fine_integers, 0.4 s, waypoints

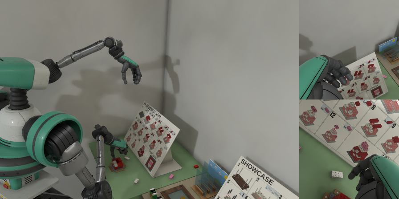R 466 -149 60, 6 0 -100, 88 -48 6, 36, tips 15 12 124, 15 82 125, 7 43 74, -10 40 66, -21 39 59. L 509 -197 499, -27 -22 -94, -82 57 10, 45, tips 15 -17 124, 21 -77 125, 4 -77 125, -13 -77 122, -28 -80 109. Base. Camera -427 -862 878, 79 47 -38, 52 -85 3
46585,-14851,6030,26688,15850,818,3624,1540,1153,12445,1491,8227,12516,651,4326,7389,-957,3994,6601,-2085,3873,5931,50922,-19676,49891,13147,-24566,960,4488,1523,-1706,12425,2081,-7710,12495,369,-7679,12503,-1287,-7738,12168,-2793,-7965,10936,0,0,0

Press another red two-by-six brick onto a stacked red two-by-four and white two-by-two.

48231,-16567,6452,26461,15725,949,3740,1519,1086,12391,1499,8221,12513,652,4313,7339,-959,3971,6536,-2062,3862,5926,50946,-19716,49950,13142,-24568,956,4508,1508,-1717,12425,2079,-7759,12482,370,-7666,12492,-1291,-7742,12164,-2804,-7927,10933,1,-3,-1
